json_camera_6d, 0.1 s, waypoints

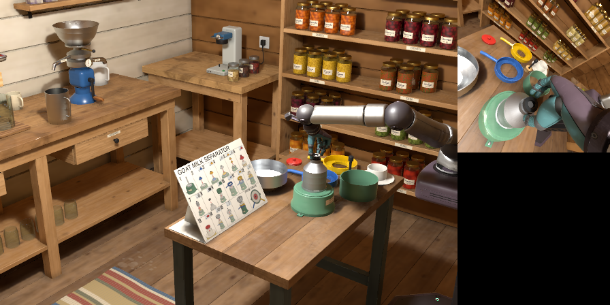R 358 8 2380, 0 92 39, 65 -30 70, 48, tips 15 15 125, 24 78 126, 6 77 125, -10 41 60, -21 40 54. Base. Camera 1178, 0 -92 -39
{"arm": {"position": [0.358, 0.008, 2.380], "rotation": [-0.762, -0.251, 0.597, 0.648, -0.300, 0.700], "gripper": 0.048, "thumb": [0.015, 0.015, 0.125], "index": [0.024, 0.078, 0.126], "middle": [0.006, 0.077, 0.125], "ring": [-0.010, 0.041, 0.060], "little": [-0.021, 0.040, 0.054]}, "base": [0.000, 0.000, 0.000]}

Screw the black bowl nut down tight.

{"arm": {"position": [0.358, 0.007, 2.380], "rotation": [-0.974, -0.089, 0.208, 0.226, -0.381, 0.896], "gripper": 0.049, "thumb": [0.015, 0.015, 0.125], "index": [0.024, 0.079, 0.126], "middle": [0.006, 0.078, 0.125], "ring": [-0.010, 0.041, 0.062], "little": [-0.021, 0.040, 0.058]}, "base": [0.000, 0.000, 0.001]}
